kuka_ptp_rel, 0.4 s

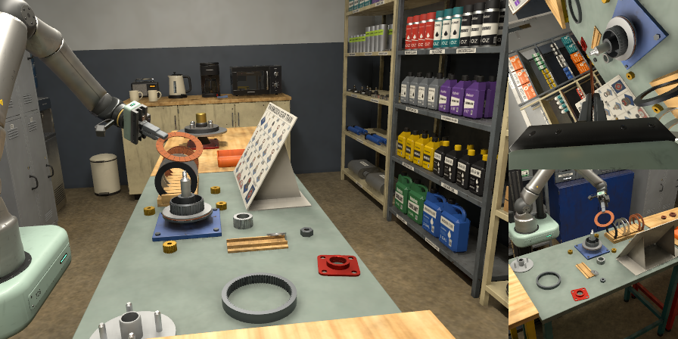R joints -86 34 -12 99 -58 81 60, 339 421 1041, 81 -44 -40, -18 45 -87, 2. Torso joints 498. Base. Camera 474 -727 1247, 10 96 -26, 99 -11 -3

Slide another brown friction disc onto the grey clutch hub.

PTP_REL {A1 -1.88, A2 0.01, A3 -1.96, A4 14.31, A5 -9.92, A6 -0.38, A7 1.97}
GRIP(0.2)
